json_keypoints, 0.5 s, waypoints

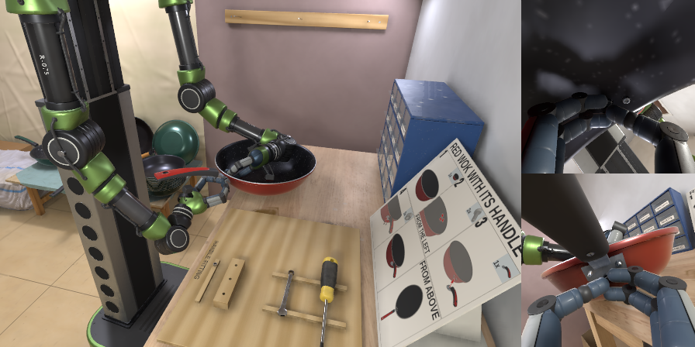R 316 33 929, 57 74 34, 82 -52 -24, 0, tips 0 -7 130, 12 8 131, -12 1 128. L 316 39 942, -65 -68 -35, 33 -66 67, 0, tips 0 6 129, 12 -10 131, -12 -2 128. Base. Camera 699 -741 1439, -29 82 -49, 94 34 2
{"right": {"points": [246.9, -56.1, 887.7, 307.5, 38.4, 931.2, 323.9, 28.0, 926.3], "thumb": [0.0, -7.4, 129.7], "index": [11.5, 8.3, 131.0], "middle": [-11.5, 1.2, 128.4]}, "left": {"points": [393.6, 120.1, 983.6, 319.1, 32.3, 948.5, 312.6, 45.5, 935.0], "thumb": [0.0, 6.3, 128.6], "index": [11.5, -9.7, 131.2], "middle": [-11.5, -2.3, 128.3]}, "base": [0.0, 0.0, 0.000]}

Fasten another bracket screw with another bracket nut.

{"right": {"points": [245.4, -55.4, 888.1, 306.9, 38.8, 931.0, 323.2, 28.3, 926.1], "thumb": [0.0, 0.2, 124.4], "index": [11.5, -0.4, 126.7], "middle": [-11.5, -0.4, 127.4]}, "left": {"points": [394.1, 119.8, 983.8, 319.1, 32.4, 948.8, 312.6, 45.6, 935.3], "thumb": [0.0, 7.2, 127.6], "index": [11.5, -6.7, 129.3], "middle": [-11.5, -7.3, 129.3]}, "base": [0.0, -0.3, 0.000]}
